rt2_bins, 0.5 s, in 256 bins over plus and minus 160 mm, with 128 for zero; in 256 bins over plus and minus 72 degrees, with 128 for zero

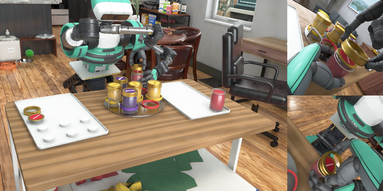R 420 1 132, 0 0 -100, -99 -17 0, 65, tips 15 6 125, 24 87 125, 6 87 126, -10 43 56, -22 41 51. L 421 1 52, -33 -91 -25, -94 34 -2, 59, tips 15 -10 124, 21 -83 126, 4 -84 125, -13 -84 121, -27 -80 109. Base. Camera 1612 -966 580, -70 60 -37, 63 77 6

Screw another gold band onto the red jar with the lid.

0 128 128 111 128 128 124 122 128 128 128 128 128 128 128 127 127 128 128 128 128 128 128 128 128 128 128 128 128 137 128 128 128 128 128 128 128 128 128 128 128 128 127 128 128 128 128 128
